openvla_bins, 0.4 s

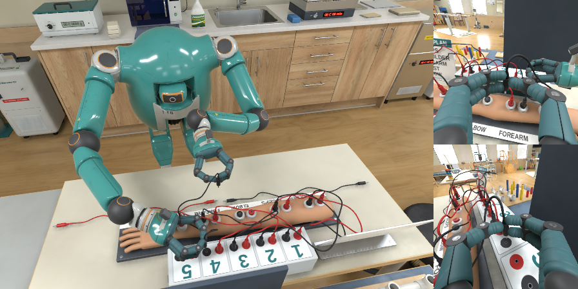R -30 254 674, 94 34 -4, -27 64 -72, 4, tips 0 -12 130, 12 7 131, -12 10 132. L 6 103 740, 30 79 -53, -95 22 -22, 4, tips 0 12 130, 12 -7 131, -12 -10 131. Base. Camera 780, -1 -74 -67

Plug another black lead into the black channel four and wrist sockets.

130 138 137 130 128 128 0 128 128 128 128 128 128 128 128 128 128 128 128 128 128 128 0 128 128 128 128 128 128 128 128 128 128 128 128
